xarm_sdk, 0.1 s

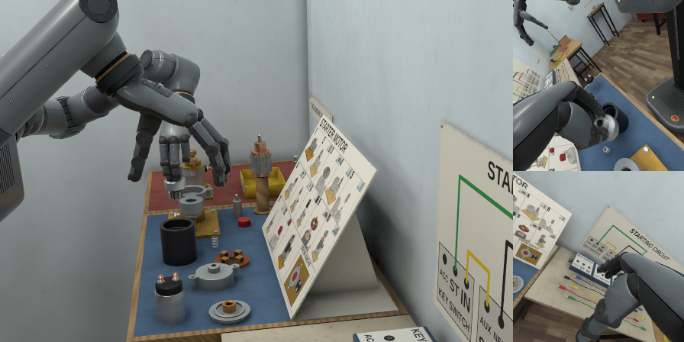R 502 -220 1186, 0 0 -100, 100 0 0, 96, tips 17 -13 122, 29 106 124, 6 107 125, -18 107 121. L 389 293 1023, 0 -1 -100, -4 100 -2, 15, tips 17 -32 123, 25 -64 125, 6 -63 124, -13 -42 56. Base. Camera 675 -1080 1461, -7 95 -31, 100 6 -5
right.set_servo_cartesian([502.0, -219.6, 1186.1, -180.0, -0.1, 90.0])
right.set_gripper_position(850)
right.move_thumb(16.8, -12.7, 121.9)
right.move_index(29.1, 105.9, 123.5)
right.move_middle(5.6, 107.0, 124.6)
right.move_ring(-18.0, 106.8, 121.1)
left.set_servo_cartesian([389.3, 293.4, 1023.0, -179.1, 0.2, -177.6])
left.set_gripper_position(133)
left.move_thumb(16.7, -32.0, 123.3)
left.move_index(25.1, -64.2, 124.6)
left.move_middle(5.6, -62.8, 124.0)
left.move_ring(-13.5, -42.0, 56.5)
base.move(0.0, 0.0, 0.0)

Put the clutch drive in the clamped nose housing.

right.set_servo_cartesian([502.0, -219.9, 1186.1, -180.0, 0.0, 90.0])
left.set_servo_cartesian([391.9, 344.4, 1025.9, -179.5, -0.1, -172.1])
left.set_gripper_position(1)
left.move_thumb(18.8, -48.7, 118.1)
left.move_index(24.1, -54.4, 121.7)
left.move_middle(5.6, -56.0, 121.1)
left.move_ring(-13.4, -42.1, 56.4)
